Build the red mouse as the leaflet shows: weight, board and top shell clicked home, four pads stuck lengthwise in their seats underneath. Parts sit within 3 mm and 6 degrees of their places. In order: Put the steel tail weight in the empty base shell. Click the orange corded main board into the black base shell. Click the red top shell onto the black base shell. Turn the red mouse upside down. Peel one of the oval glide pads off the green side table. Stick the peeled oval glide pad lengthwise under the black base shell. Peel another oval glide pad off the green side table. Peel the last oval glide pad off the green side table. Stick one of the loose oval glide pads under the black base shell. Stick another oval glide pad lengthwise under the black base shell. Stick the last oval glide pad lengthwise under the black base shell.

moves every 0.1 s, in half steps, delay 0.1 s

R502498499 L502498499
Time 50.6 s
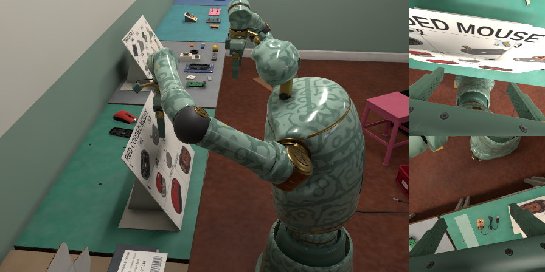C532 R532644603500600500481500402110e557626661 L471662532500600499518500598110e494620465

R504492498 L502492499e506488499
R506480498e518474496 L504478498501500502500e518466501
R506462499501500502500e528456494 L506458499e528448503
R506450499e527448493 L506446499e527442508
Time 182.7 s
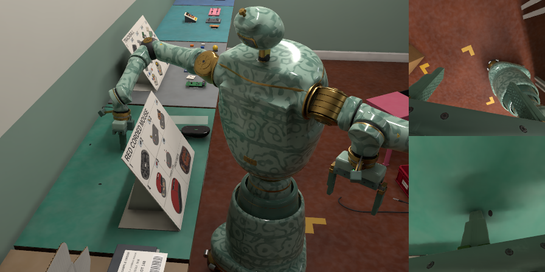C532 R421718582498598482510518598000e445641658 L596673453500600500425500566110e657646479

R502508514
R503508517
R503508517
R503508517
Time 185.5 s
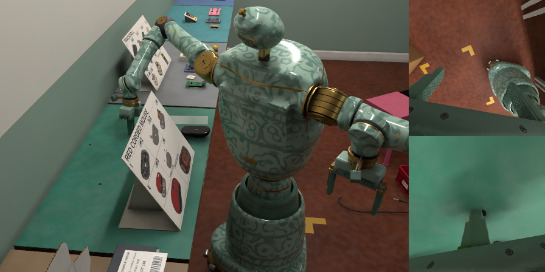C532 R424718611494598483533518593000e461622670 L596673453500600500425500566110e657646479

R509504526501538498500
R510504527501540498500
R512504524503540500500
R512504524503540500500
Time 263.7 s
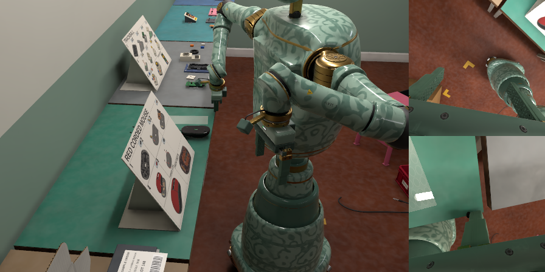C532 R514718663501598522504478598000e526616703 L540640447500600500470500595110e609607439

hold
R499508486494502500500
hold
hold
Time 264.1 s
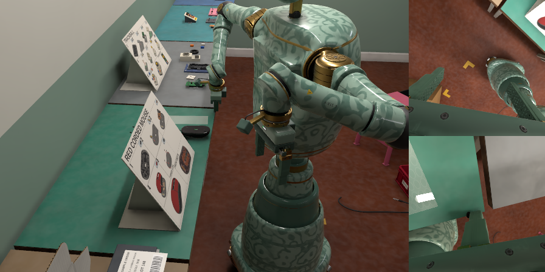C532 R514718663501598522507478597000e527617703 L540640447500600500470500595110e609607439

hold
R499508486494494500500
R499508484494490500500
R499508484
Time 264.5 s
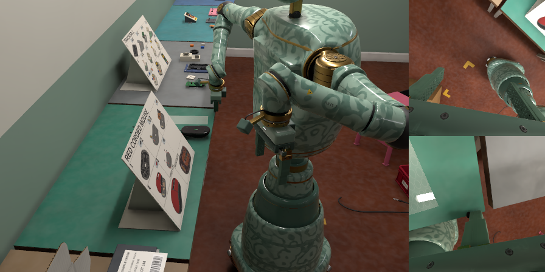C532 R514718662501598521506479598000e527617703 L540640447500600500470500595110e609607439

R499508484
R499508484
hold
hold
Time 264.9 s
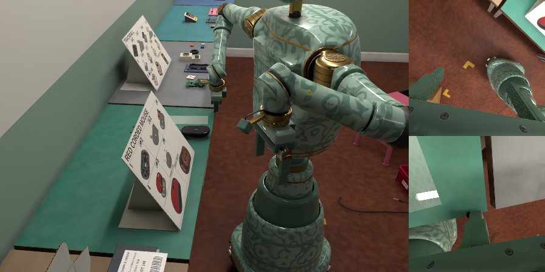C532 R513718661501598521503479598000e527618704 L540640447500600500470500595110e608607439

hold
hold
hold
R500506494
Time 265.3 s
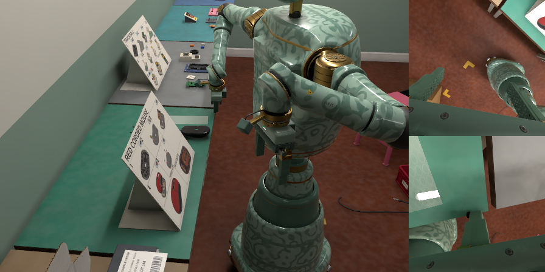C532 R513718661501598521503479598000e527618704 L540640447500600500470500595110e609607439

R500504498
R500498500
R502494496494500501500
R511496483478510502500
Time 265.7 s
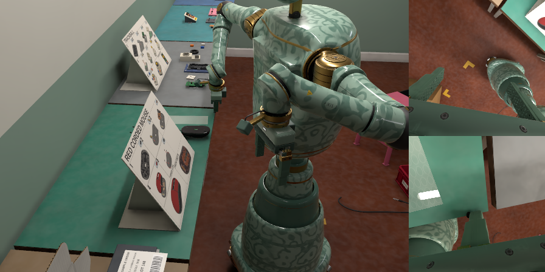C532 R513718661501598519503481598000e526616703 L540640447500600500470500595110e609607439

R520500474464518503516
R516500481472514502500
R507498493
hold
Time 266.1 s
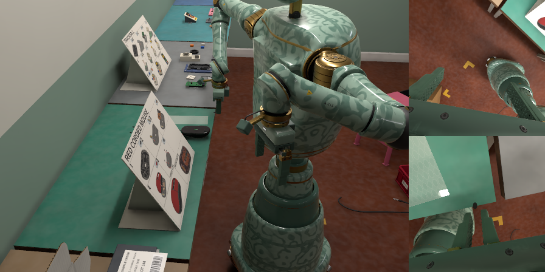C532 R516718657500600501513499599016e522606702 L540640447500600500470500595110e609607439

R500500500
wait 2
R500506502
R498510504
R498508502
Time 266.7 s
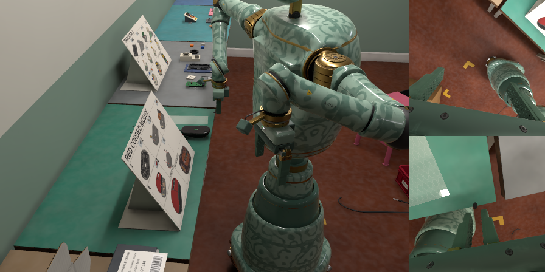C532 R516718657500600501513500599016e522606702 L540640447500600500470500595110e609607439

R496502500
R496500502
R494500501
hold
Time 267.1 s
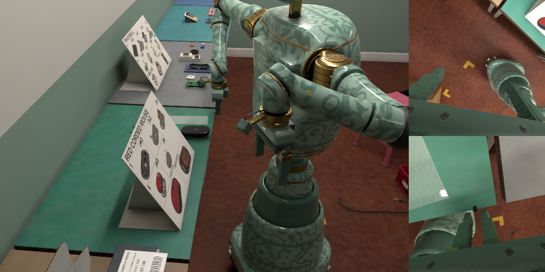C532 R515719658500600501513500599016e523607702 L540640447500600500470500595110e609607439

hold
hold
R500500500498500500497
R500500500498500500496
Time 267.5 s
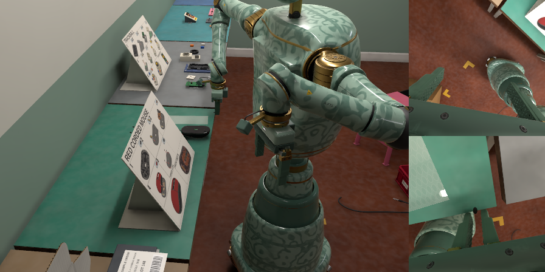C532 R515719658500600500513500599016e523608702 L540640447500600500470500595110e609607439

R500500500500500500497
hold
R500498500500500500497
hold
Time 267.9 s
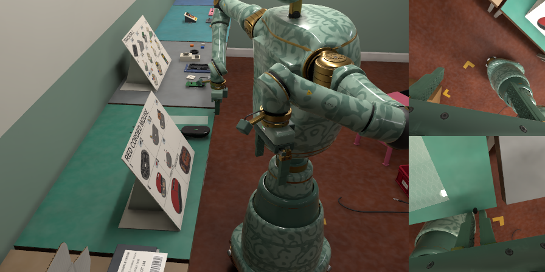C532 R515719658500600500513500599006e523607702 L540640447500600500470500595110e609607439

hold
hold
R504500500
R506500499
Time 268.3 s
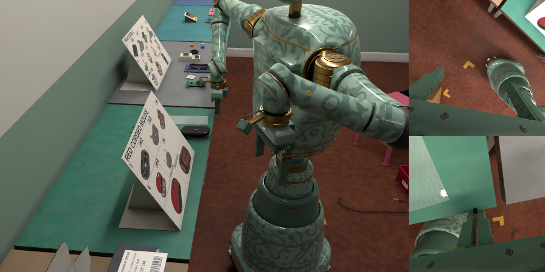C532 R515719658500600500513500599006e523607702 L540640447500600500470500595110e609607439

R506498499
R504494500
R502490500
R500488500
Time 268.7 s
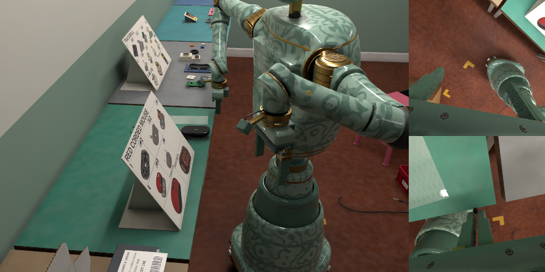C532 R516719658500600500513500599006e523607702 L540640447500600500470500595110e609607439

R500492500
hold
hold
R500498500 L500498500
R500488500e504490502 L502488500e502490500
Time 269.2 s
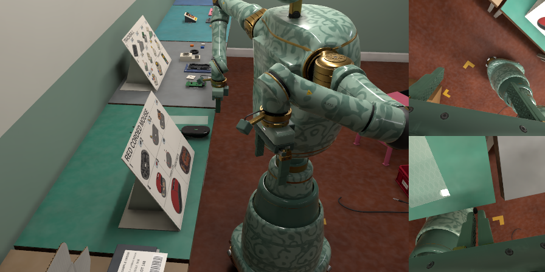C532 R516717657500600500513500599006e522605702 L540640447500600500470500595110e609607439

R500472500e508476503 L502472500e502474500
R500458502e508462503 L502456500e500464500
R502454502e506454500 L502452502e498464500
R502458500e504460500 L500458500e498466500
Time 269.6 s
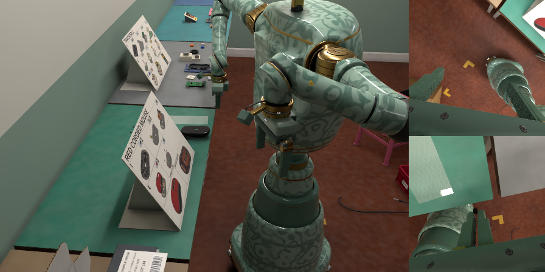C532 R515710658500600500513500599006e523599702 L540633447500600500470500595110e608602439

R500468500e508472503 L498468500e500470500
R500482500e515490507 Le502472500
L500496500e504486502
Le502496502
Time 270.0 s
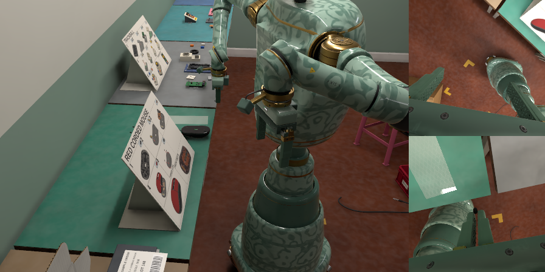C532 R515705658500600500513500599006e525593703 L540628447500600500470500595110e608596439

Le502502500
Le500500500
hold
hold
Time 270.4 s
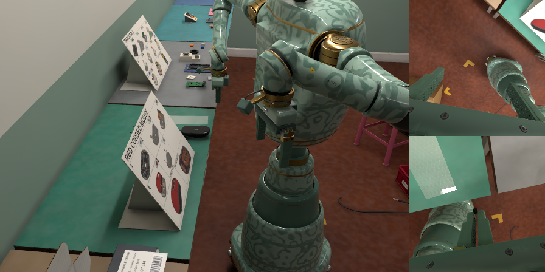C532 R515705657500600500513500599006e525594703 L540628447500600500470500595110e608595439

R497494486500498500500
R493490465502496498500
R485492441502494498500
R481496420502494498500
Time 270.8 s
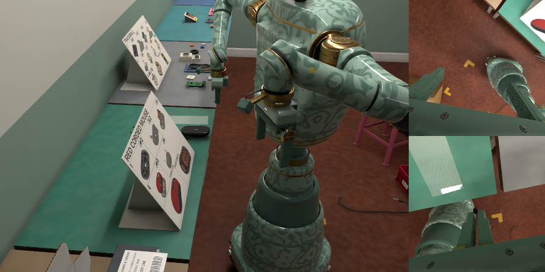C532 R514703652501600501511499599006e526597703 L540628447500600500470500595110e608595439

R479498410502494498500
R478500408502494498500e516654455
R476500404504492498500
R478498404504492498500
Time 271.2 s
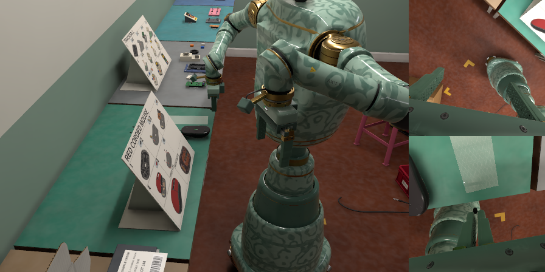C532 R510703632503600502505498600006e533628700 L540627447500600500470500595110e608595439

R478500406502492498500
R479502412502492498500
R485510437500494498500
R493518465500496500500
